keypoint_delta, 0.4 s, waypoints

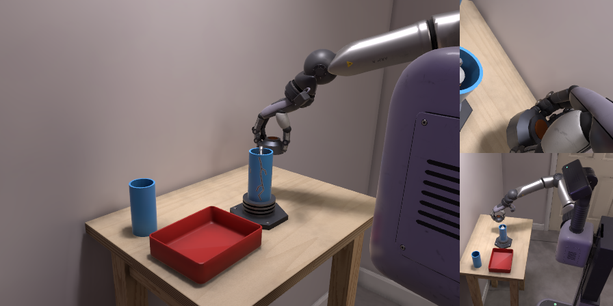R 97 252 831, 1 100 -1, -83 1 55, 46, tips 12 10 105, 18 68 105, 4 70 105, -11 65 102. Base. Camera 380, 0 31 95, 100 -1 0

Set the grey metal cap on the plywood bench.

R509600523484501508512499496t500518497i499491499m500492499r500498500 B500501500
